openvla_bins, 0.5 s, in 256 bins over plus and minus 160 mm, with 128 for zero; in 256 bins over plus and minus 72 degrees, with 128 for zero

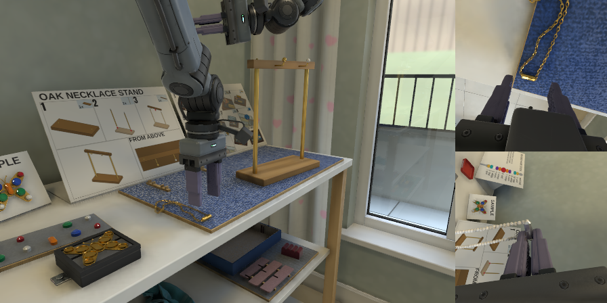R -75 -278 697, -96 20 -19, -14 -95 -27, 9. L -48 90 653, 1 97 23, 55 -20 81, 54. Base. Camera 1108, 0 -97 -24

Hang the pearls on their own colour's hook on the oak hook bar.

128 128 128 128 128 128 0 128 131 126 129 131 129 146 128 128 128
